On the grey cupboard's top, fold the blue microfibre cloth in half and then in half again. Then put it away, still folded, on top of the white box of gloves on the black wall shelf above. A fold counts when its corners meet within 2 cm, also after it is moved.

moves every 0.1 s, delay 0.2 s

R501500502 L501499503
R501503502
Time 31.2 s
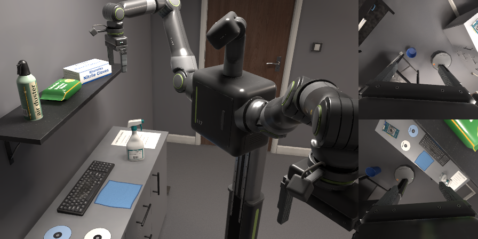C527 R437604571500600500444500583110e488547624 L554604343500600500444500583110e571570412

R500508503499501500492
R499519504499503501500
R498530506498504501484
R496540507498505501500
R495548507498506501482
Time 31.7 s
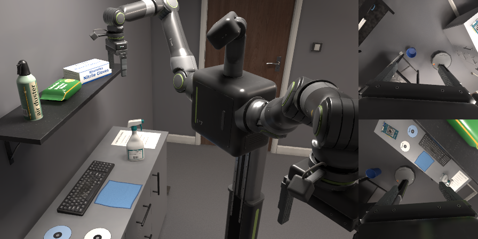C527 R437608571499600500445500584110e486550627 L554604343500600500444500583110e571570412

R495552506498507501500
R494553504497507501492
R495550504498506501500 L501500502
R496546504498506501500e470561515
R495544502498506502491e484536507
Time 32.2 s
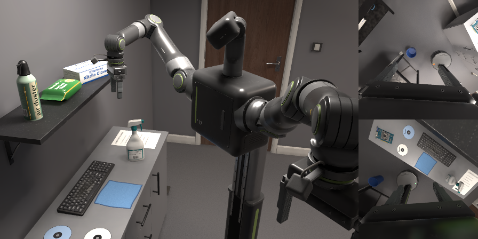C527 R433637573497600495456503590078e468574641 L554604344500600500444500583110e571570412

R496545503498506502500e490531505
R498546504499506501492e484564509
R496548502498506502500e485591507 Le498501499
R494551502498507502492
R494552501498509502500
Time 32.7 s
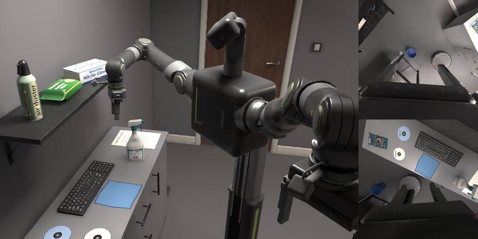C527 R430663573494600492467506594061e457603647 L554604343500600500444500583110e571570412

R493552500499509501491
R492551498499509501500
R490551497499509502491
R488550497499509501500
R486550498500509500492
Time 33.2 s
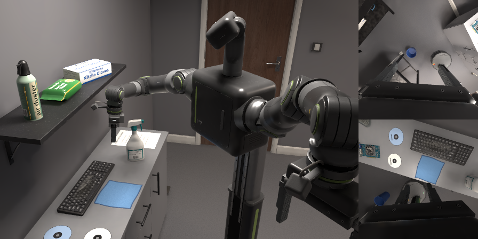C527 R426690573491599490481508598044e460650644 L554604344500600500444500583110e571570412

R484550498501508500500
R482549498501507499495
R480548498501507498500
R479548498502507498500
R477547497502507498500
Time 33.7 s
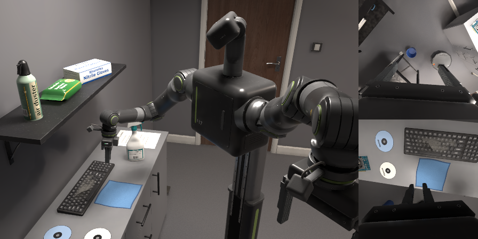C527 R416721571491599492499508600022e470679629 L554604343500600500444500583110e571570412

R476546497502507497500
R475545497502507497500
R474543497502507498500
R476538498502506498500
R480532499502505498500
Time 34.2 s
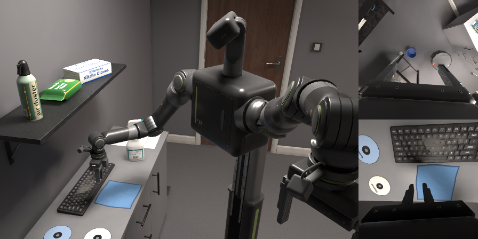C527 R405745569497600497512504599022e470691610 L554604343500600500444500583110e571570412

R486522500501504499500
R492512500500503500500
R496505501
hold
hold
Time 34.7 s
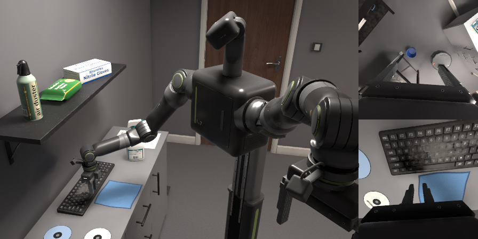C527 R396761568501600500521500598022e463691597 L554604343500600500444500583110e571569412

hold
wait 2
R500499501
R500498502
hold
hold
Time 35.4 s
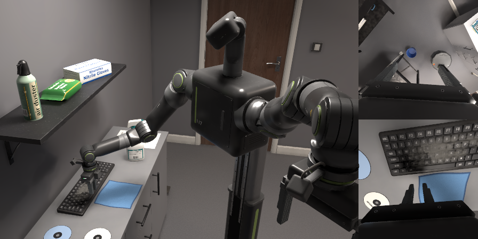C527 R396761568500600500521500598022e462691596 L554604343500600500444500583110e571570412

hold
R501502501 L501502503e497505499
R501509501e498509497 L501509503e497512499
R501517501e498517497 L501517503e497520499
R500520500e498521497 L501520503e497523499
R500518500e498520497 L501519503e497523499
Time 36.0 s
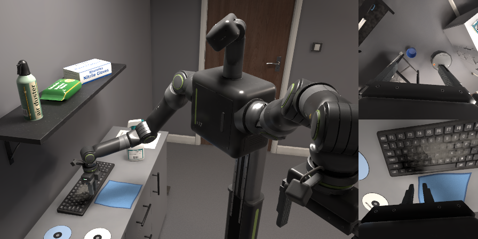C527 R396764568500600500521500598022e462692597 L554607343500600500444500583110e571571412

R501512501e498514498 L501513503e497517499
Le496509498
hold
hold
hold
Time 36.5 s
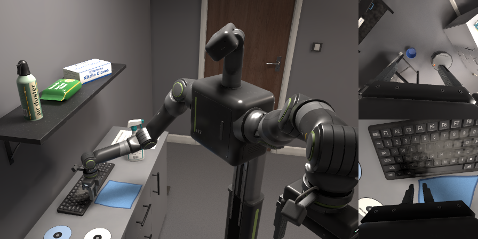C527 R396771568500600500521500598022e462701597 L554614343500600500444500583110e571580412

hold
R501504501
R502508502
R504513503
R506517504501500500500
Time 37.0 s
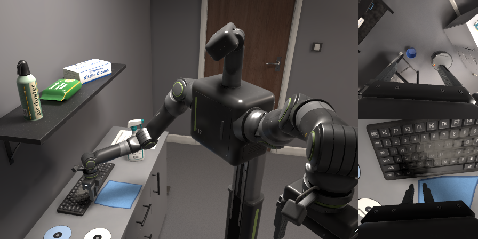C527 R396772568500600500521500598022e462701597 L554614343500600500444500583110e571580412

R505516503
R503511502
R501508502
R501506501500500501492
R501503502
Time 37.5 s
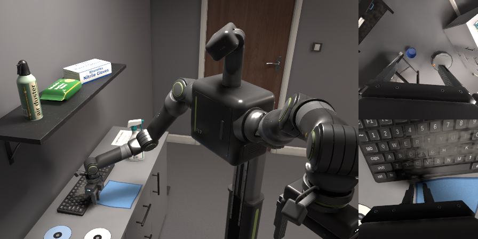C527 R398780570500600501521499598022e463702594 L554614343500600500444500583110e571580412

R502502504499500500486
R502502505
R502502506500500499478
R502502506
R502502505
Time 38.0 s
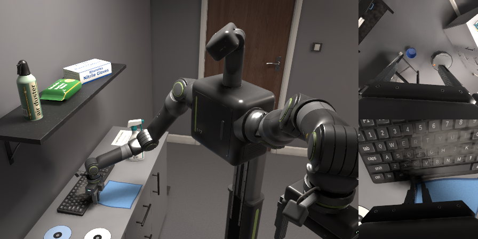C527 R398780571499600500521500598008e464702595 L554614343500600500444500583110e571580412

hold
hold
hold
R502497505499501500500
R502491508
R502481510498500501500
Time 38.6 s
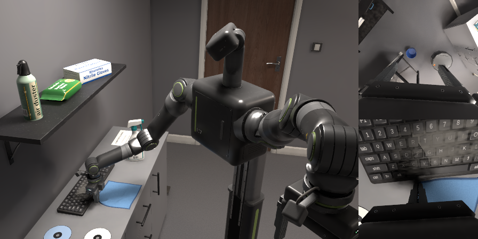C527 R399780571500600500520500598002e464702595 L554614343500600500444500583110e571580412

R503473513496500501500
R504471517494500501500
R504473520493500501500
R505477524492500501500
R504480526490500501500
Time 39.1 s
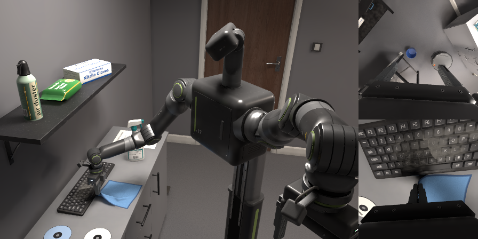C527 R400770577498600495521505598002e467700608 L554614343500600500444500583110e571580412

R505487528488500502500
R506493530487500503500
R506499530486500503500
R505503528487500503500
R504504521490500502500
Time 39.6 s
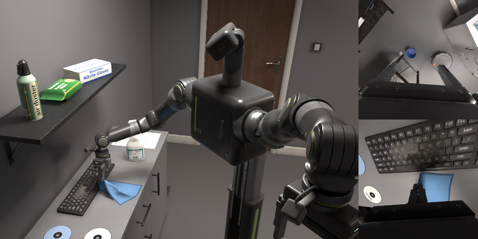C527 R403761592495597476521525595002e472690630 L554614344500600500444500583110e571580412

R503502513493500501500
R502501506
R501500502
L502500501
hold
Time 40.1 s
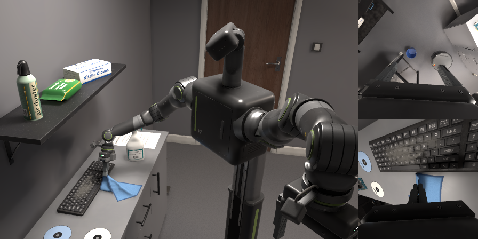C527 R404762602492591460519540589002e476685637 L554614344500600500444500583110e571580412

hold
hold
hold
R502500500
hold
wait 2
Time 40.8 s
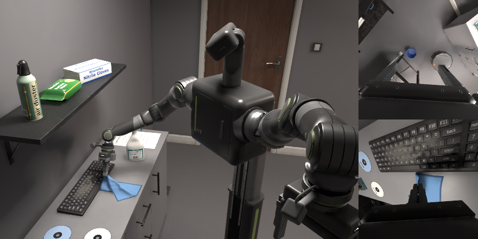C527 R404763602492592461519540589002e476685637 L554614344500600500444500583110e571580412

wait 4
R501502503498500501500
R502506506497500501500
R504513511494501502500
R504517514492501502500
R504518515492501502500
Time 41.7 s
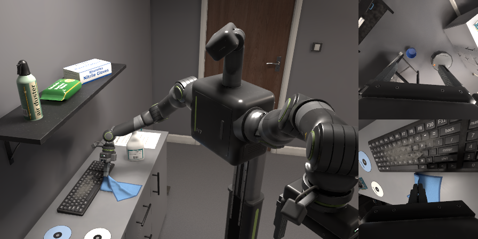C527 R405765603491590458519543588002e476685637 L554614343500600500444500583110e571580412

R503517514493501502500
R503516512495501501500
R502513509496500501500
R502510507497500501500
R502508506498500500512
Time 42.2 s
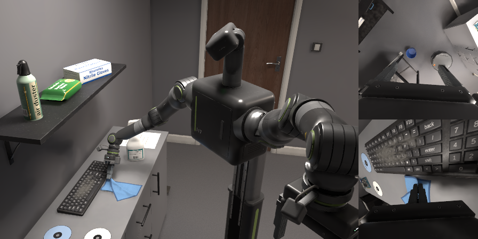C527 R407774610487583446519555581002e475688633 L554614344500600500444500583110e571580412

hold
R501501501
hold
hold
hold
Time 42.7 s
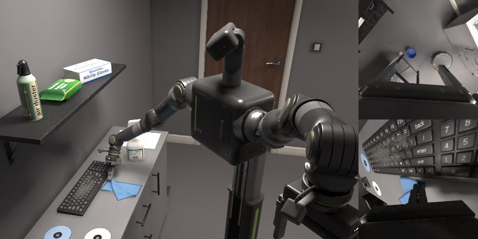C527 R407778612487582444519557580008e472690629 L554614344500600500444500583110e571580412

R501499500501500500500
R501499500504500500500
R501500501507500499505
R502500501511500497500
R501500500514500497500
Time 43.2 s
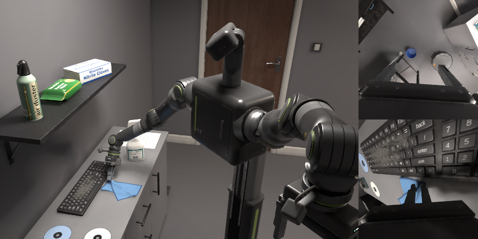C527 R407778612488584448519554582019e473690630 L554614344500600500444500583110e571580412

R501500500515500497500
R501501500515500497504
R501502501515500497500
R501502501515500496500
R501502502515500496500
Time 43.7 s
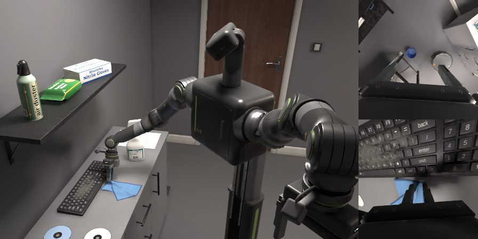C527 R407778612493596472522529593023e475690631 L554614344500600500444500583110e571580412

R501502503515500497500
R502501508515500497500
R503500513513500497500
R504501513509500498500
R504502511505500499500
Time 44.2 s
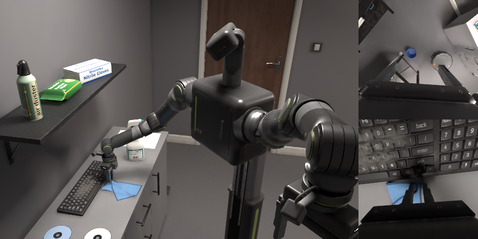C527 R408779615500600500523500597023e473693626 L554614343500600500444500583110e571580412

R503502507
R501501503501500500500
hold
hold
R501496501500503500500
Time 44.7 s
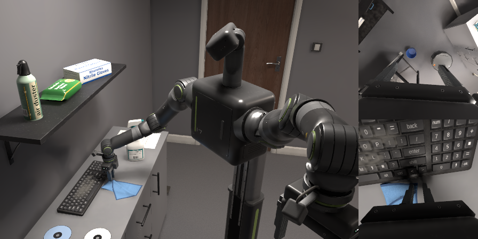C527 R408780618501600507523493597023e473694625 L554614343500600500444500583110e571580412

R501491500499507500500
R502486497499511500500
R504483493499514501500
R507486485499516501500
R509492479499516501500
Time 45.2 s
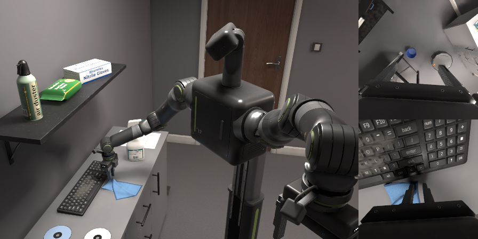C527 R409775617502600506535494593023e474693627 L554614344500600500444500583110e571580412

R510496474499516501500
R511497472499516501500
R512497472499516500500
R512497473499516500500
R511497472498516501500
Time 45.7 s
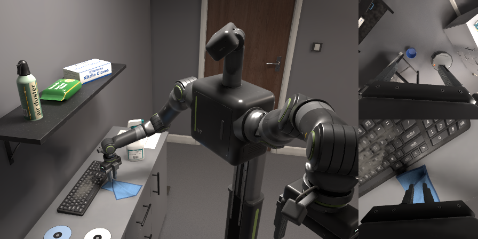C527 R414772604501600504562496578023e478695627 L554614343500600500444500583110e571580412

R511497472498517501500
R511497472499517501500
R511497472499516501500
R511497473499515501500
R510497475499515500500
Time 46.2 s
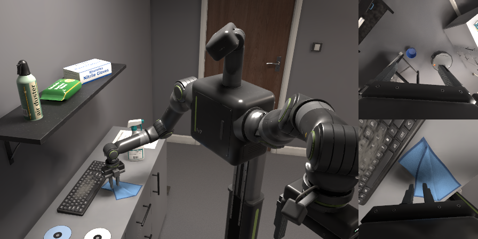C527 R419771590501600502582498558023e482700622 L554614343500600500444500583110e571580412

R508498482499511500500
R505499488499507501500
R503499495499504500500
hold
R500500501500500500500
